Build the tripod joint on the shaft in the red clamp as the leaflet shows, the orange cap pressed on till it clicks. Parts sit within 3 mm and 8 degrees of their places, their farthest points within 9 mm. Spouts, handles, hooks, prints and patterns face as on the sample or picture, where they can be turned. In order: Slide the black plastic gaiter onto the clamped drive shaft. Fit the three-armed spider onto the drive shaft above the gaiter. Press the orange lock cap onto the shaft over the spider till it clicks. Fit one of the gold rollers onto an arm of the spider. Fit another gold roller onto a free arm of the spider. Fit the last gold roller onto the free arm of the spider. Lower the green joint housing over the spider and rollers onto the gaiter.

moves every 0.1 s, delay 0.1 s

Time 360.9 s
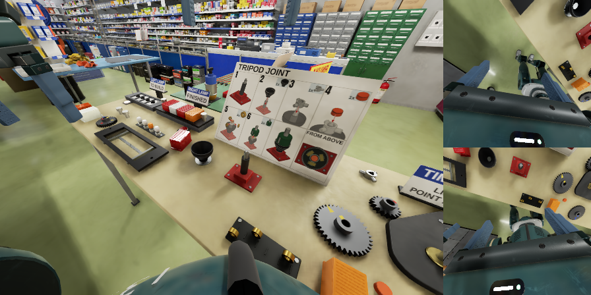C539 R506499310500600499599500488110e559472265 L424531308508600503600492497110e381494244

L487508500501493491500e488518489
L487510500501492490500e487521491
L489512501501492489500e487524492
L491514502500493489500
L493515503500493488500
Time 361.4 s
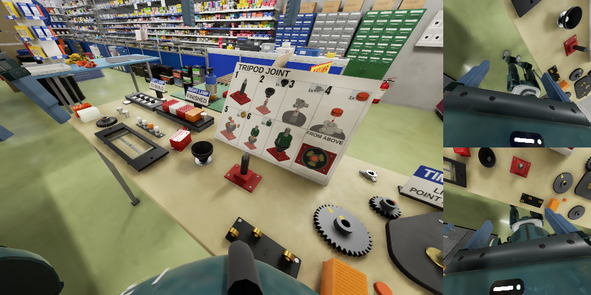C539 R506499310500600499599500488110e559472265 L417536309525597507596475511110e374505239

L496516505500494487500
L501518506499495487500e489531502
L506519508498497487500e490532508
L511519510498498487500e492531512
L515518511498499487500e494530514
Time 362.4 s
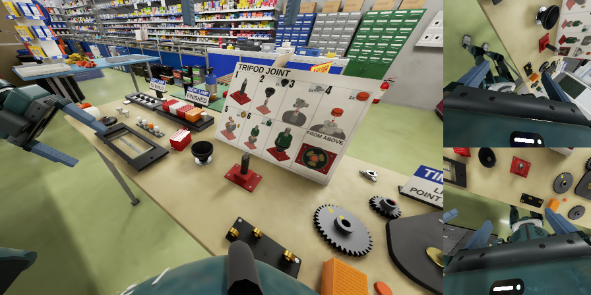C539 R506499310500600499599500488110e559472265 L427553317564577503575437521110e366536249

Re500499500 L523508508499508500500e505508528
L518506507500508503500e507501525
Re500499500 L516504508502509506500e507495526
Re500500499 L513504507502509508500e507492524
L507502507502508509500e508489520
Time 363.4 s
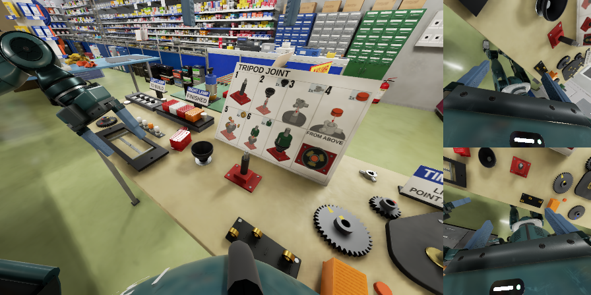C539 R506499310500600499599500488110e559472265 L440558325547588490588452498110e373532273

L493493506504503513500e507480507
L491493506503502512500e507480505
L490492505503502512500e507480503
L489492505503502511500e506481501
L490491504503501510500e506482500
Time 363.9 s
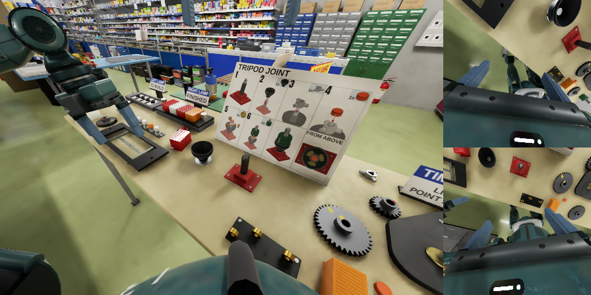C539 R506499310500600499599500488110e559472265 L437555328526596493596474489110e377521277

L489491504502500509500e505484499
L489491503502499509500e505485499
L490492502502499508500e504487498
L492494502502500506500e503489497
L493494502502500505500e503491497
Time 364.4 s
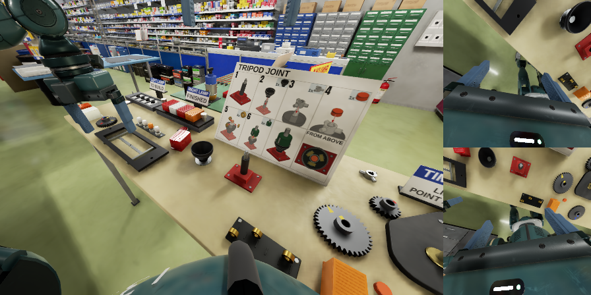C539 R506499310500600499599500488110e559472265 L431550330506600498599493488110e380513276

L494495501501499504500e502493498
L496497500500499503500e501496499
L498498500e501497499
hold
hold
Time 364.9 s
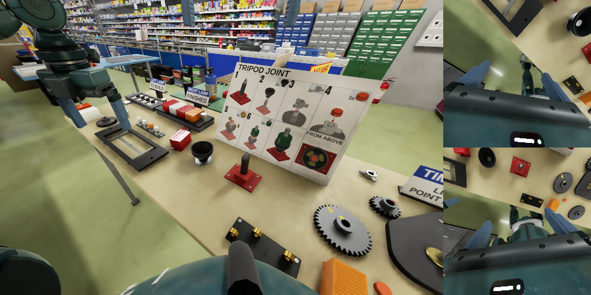C539 R506499310500600499599500488110e559472265 L428548331500600500599500489110e381510275

hold
R515504501e519503505 L512503507501500500494
R533509502e537505505 L526508514
R551519504e551507499 L541516522
R558528504e556510493 L549524526
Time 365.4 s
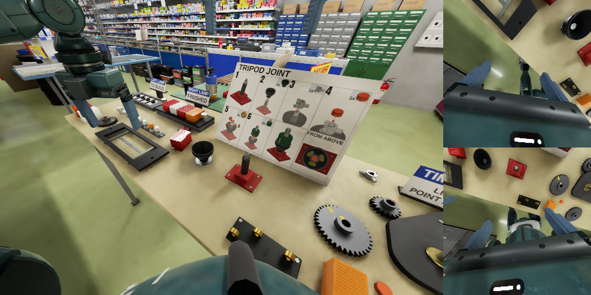C539 R515502311500600499599500488110e567473266 L436550335500600500599500489104e384507279

R559535503e557514491 L550530527
R558539503e555519490 L550534528
R557542504e551523490 L550536528501500500500
R557544504e547525489 L550536528
R556545503e544528488 L549534527
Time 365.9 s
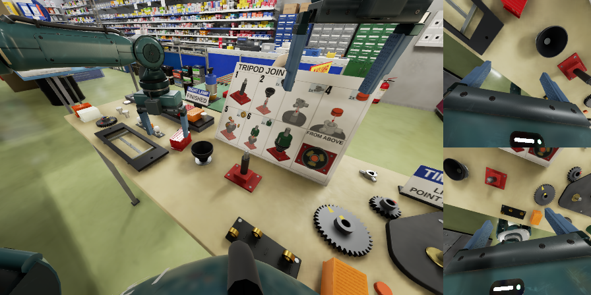C539 R546523312500600499599500488110e596482261 L462567349500600500599500489104e404504298

R554544503e540530487 L546530525501500500500
R552543503e536531487 L537522521
R550541503e532530486 L527513515
R540533502e523524488 L514505508
R528523501 L505501503
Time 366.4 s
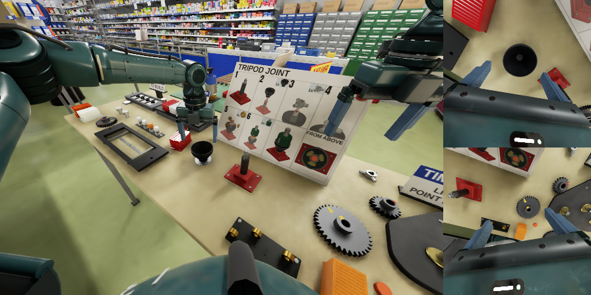C539 R574546313500600499599500488110e616498254 L482579359500600500599500489104e425510311

R514510501
hold
L499500500
hold
R500500500
hold
L500507500
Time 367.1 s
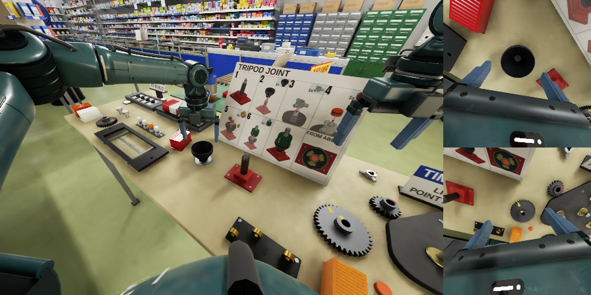C539 R580550314500600499599500488110e621502252 L483579360500600500599500489104e427511311

L501519500
L502527500
L501527501
L500525501
L500522500
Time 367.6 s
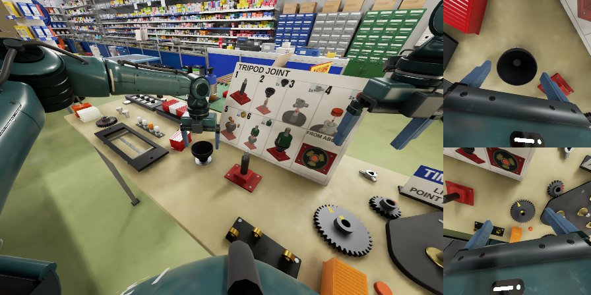C539 R580550314500600499599500488110e621502252 L483587360500600500599500489104e427515313

L500516500
L500508499
hold
hold
L500499500500500500496
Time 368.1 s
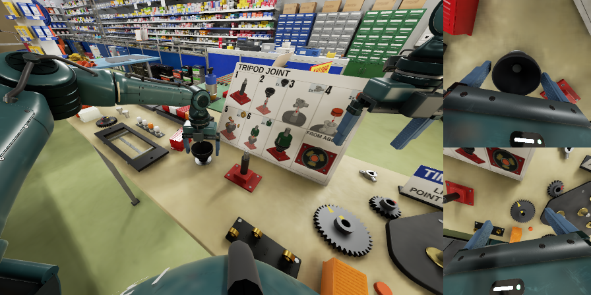C539 R580550314500600499599500488110e621502252 L483596360500600500599500489104e427519314

hold
L500500501500501500496
hold
L500500500500500500496
hold
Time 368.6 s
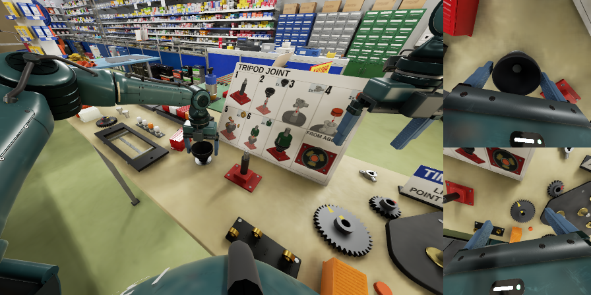C539 R580550314500600499599500488110e621502252 L483595360500600500599500488096e427519314

L500500500500500500496
hold
L500500500500500500496
hold
L500500500500500500496
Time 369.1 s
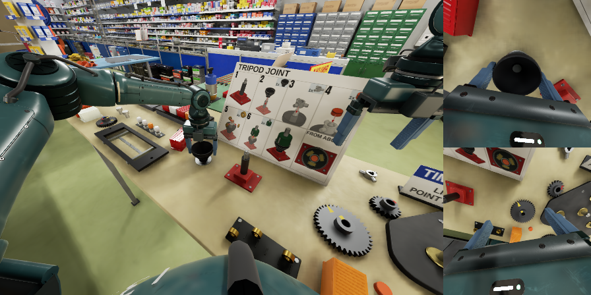C539 R580550314500600499599500488110e621502252 L483595360500600500599500488086e427519314

hold
L500500500500500500496
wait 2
L500487500e501490497
L501473499
L507459496500504500500
L515453491500507500500
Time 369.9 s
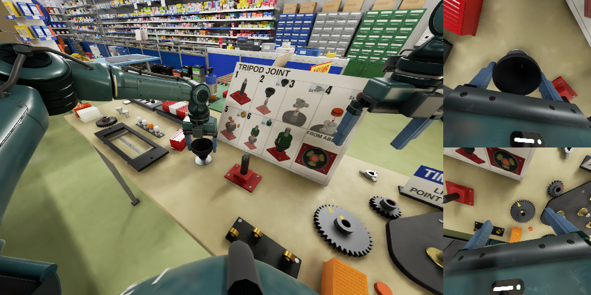C539 R580550314500600499599500488110e621502252 L483590360500600500599500488085e427516313

L527455484500509500500e515478494
L537461478500511501500e523479495
L545467474500511501500e528482496
L548473472499511500500e531486496
L547479472499511500500e532489496
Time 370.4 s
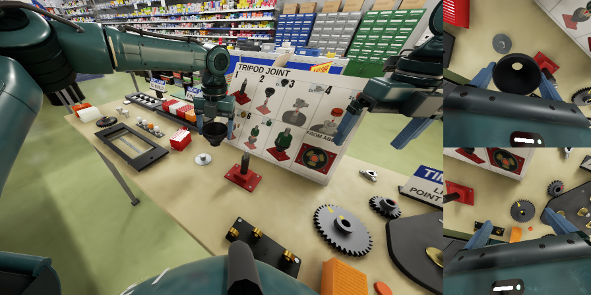C539 R580550314500600499599500488110e621502252 L499568350499600501596501471085e436505310

L544484474500510500500e531493496
L535489480500507500500e525496497
L525494486500505500500e518498497
L512498493
L504500498500501499500
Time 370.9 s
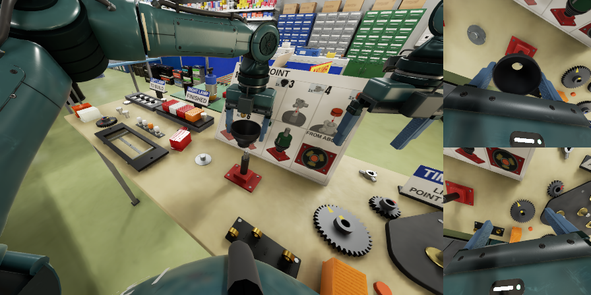C539 R580550314500600499599500488110e621502252 L518560339499600500590501457085e450501308

L500500500
hold
hold
hold
L501510498
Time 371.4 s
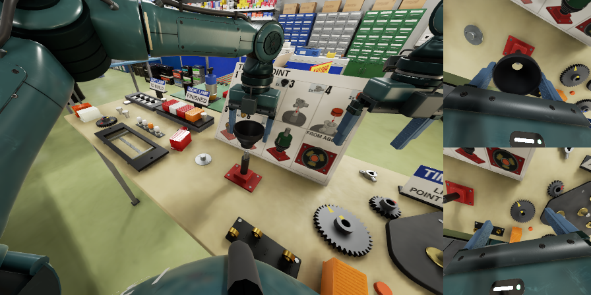C539 R580550314500600499599500488110e621502252 L520560337500600500590500456085e451501308

L502521497
L502526498
L501525499
L500525499e500507504
L499521500e501505503
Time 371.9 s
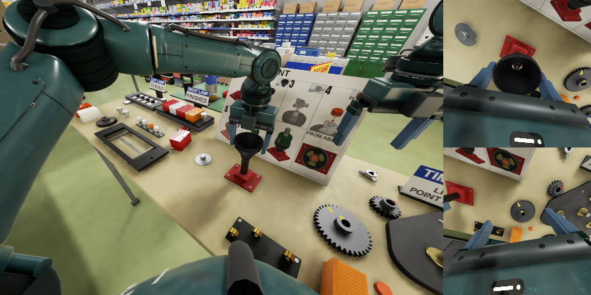C539 R580550314500600499599500488110e621502252 L521571336500600500590500456085e451505310

L500513500
hold
hold
hold
L499521500499500500490
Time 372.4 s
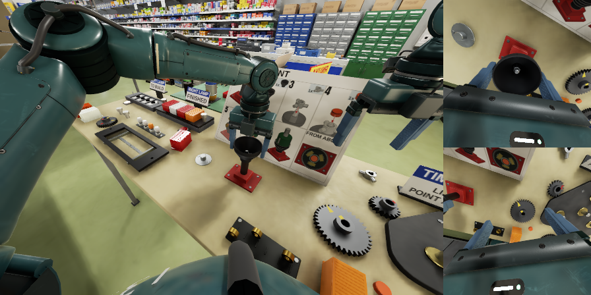C539 R580550314500600499599500488110e621503252 L521574337500600501590500456085e451506311

L499534500
L499541500
L499545500
L499545500e506517506
L499541500
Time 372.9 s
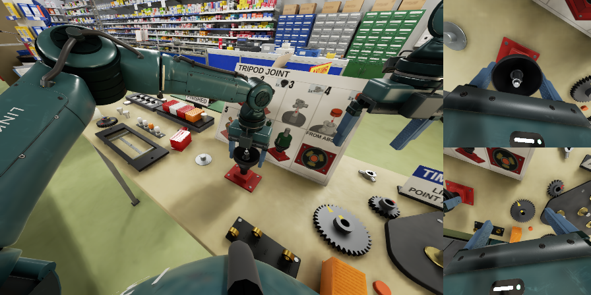C539 R580550314500600499599500488110e621503253 L521586337501600501590500456085e451512314

L499530500500501501500
hold
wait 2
L499518500
L499520500
hold
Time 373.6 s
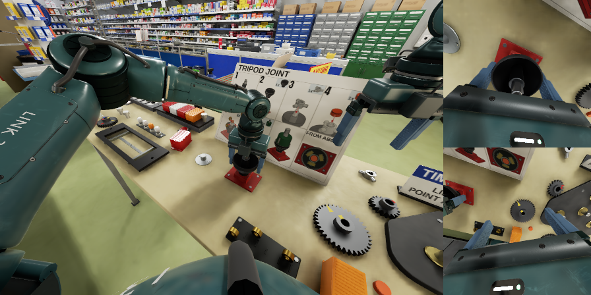C539 R580550314500600499599500488110e621503253 L521591337501600502590500456085e452514315

hold
L499511499
L500503499498500501512
L500501499
L500501499499500501500
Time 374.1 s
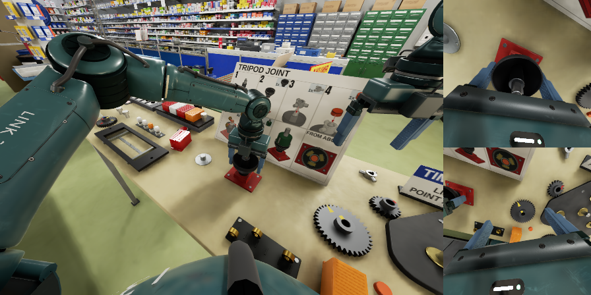C539 R580550314500600499599500488110e621502252 L521591336501600501590500456090e452514314

hold
R502500499500501500460 L500497500
R510503493500503500460 L500484501
R522508487500506500460e516520484 L500468501
R537516488501511500464e521531480 L501455500e497479491
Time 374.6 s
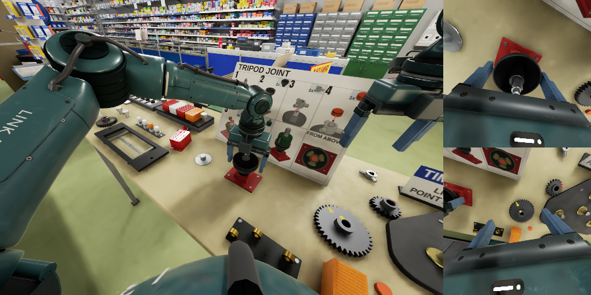C539 R583551312500600499599500485094e622503250 L521587336500600500590500456097e452513313

R548526495501514500500e520533480 L497451498e494476489
R550533505500515500500 L477458492
R549536514500515500500 L455468485
R545536521500515500500e505522504 L440481480e439484486
R543537527500515499500e502519512 L433490478e434489482
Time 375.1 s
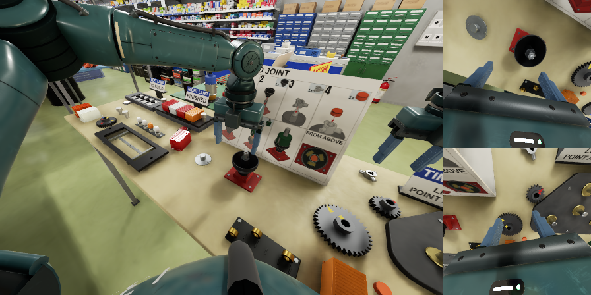C539 R607566313499600500592500460062e630519242 L508565332500600501590501456097e441501308

R542539532500515499500 L431497477e432496477
R538537536501514499500 L432500478e434503474
R533535539501514500500e491508533 L432501478e436510470
R527532540501514500500 L435501478498500500500e440515467
R519525533501511500500 L449502482e454515471
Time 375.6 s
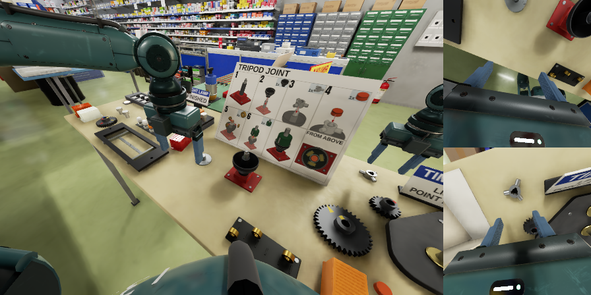C539 R628586330499600499578500437062e629525254 L472563321500600502590501456097e405500296

R512517526501507499500 L464502487
R505509515 L482502493
R501503506501501500500 L494501498
hold
hold
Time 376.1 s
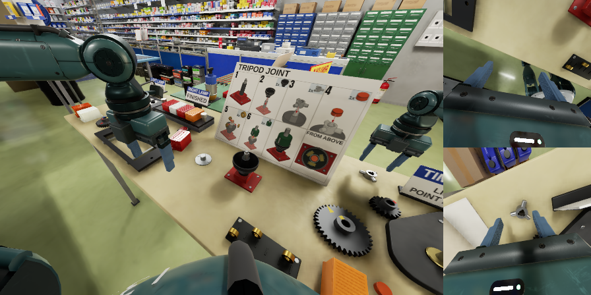C539 R632592339500600500571500430062e624527265 L459564316500600500590500456097e390506286

hold
hold
R499514497500496499500
R499527494500493499500
R500531495500494500500
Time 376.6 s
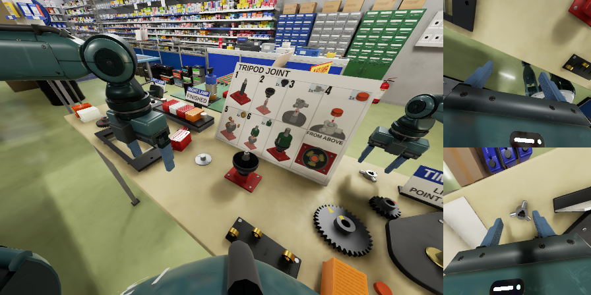C539 R632596338501600500574500433062e625528264 L459564317500600500590500456097e390506286

R500526498
R500515500
hold
hold
R500500500500500500476
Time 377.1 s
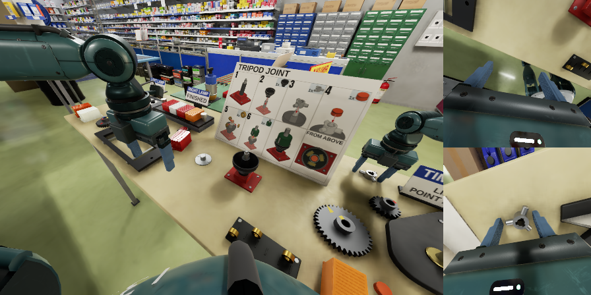C539 R632605337500600500576500436062e625532264 L459564317500600500590500456097e390506286

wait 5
R500500500500500500493
R500500500500500500504
hold
hold
hold
hold
R498489493500501500500
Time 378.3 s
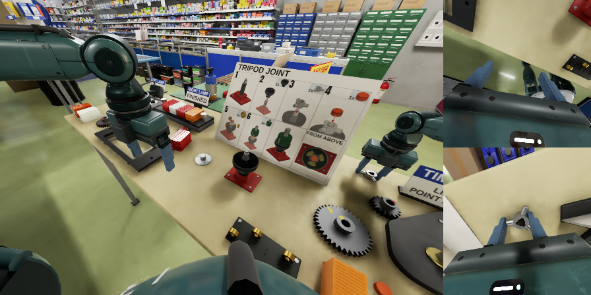C539 R632605337500600500576500436043e625532264 L459564317500600500590500456097e390506286

R496477485500502500500
R490468471500504500500
R483464460500505500500e515492457
R473464456500505500500e513497457
R464466458499506501500e509501464
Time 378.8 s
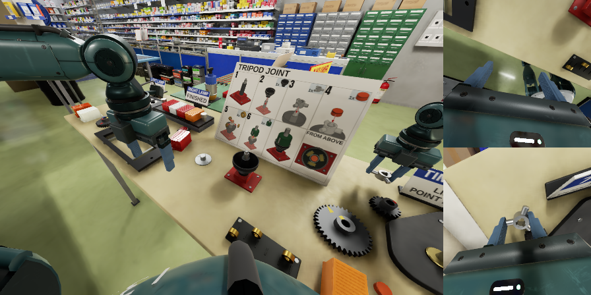C539 R628593326501600501573500432043e630529251 L459564317500600500590500456097e390506286

R456469464499506501500e505501475
R450472469499506501500
R443475474499506500500
R440477480499506501500
R437481487499506501500
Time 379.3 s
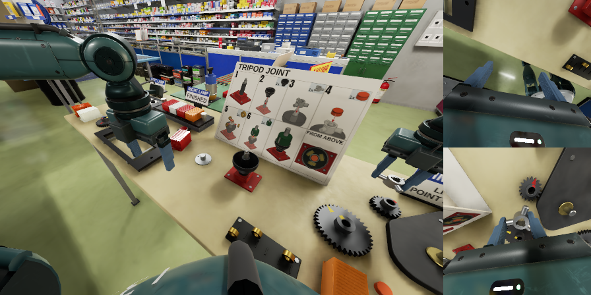C539 R607577309501600501566500425043e633528239 L459564317500600500590500456097e390505286

R435484491499506501500e488473528
R434487496499505501500e482467535
R434489502500506501500e475466541
R433491508500506501500e468467546
R434494512499506501500e461470548
